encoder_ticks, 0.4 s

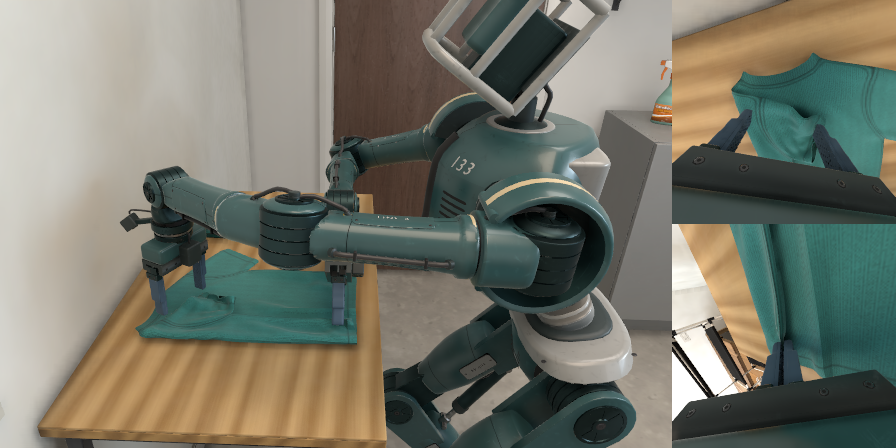R joints 66 35 -86 127 68 -52 91, 305 50 784, -1 67 -74, -1 -74 -67, 3. L joints 93 1 -101 46 -81 85 -163, 589 27 810, 1 2 -100, -46 -89 -2, 86. Torso joints 260. Base. Camera 284 824 1373, 3 -89 -46, -100 -4 1
2794,2442,1071,3492,2824,1455,3083,3,3104,2062,896,2574,1122,3010,196,86,260,0,0,2048

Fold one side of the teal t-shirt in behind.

2793,2442,1071,3492,2824,1455,3083,6,3121,2111,902,2670,1125,3010,219,61,260,0,0,2048
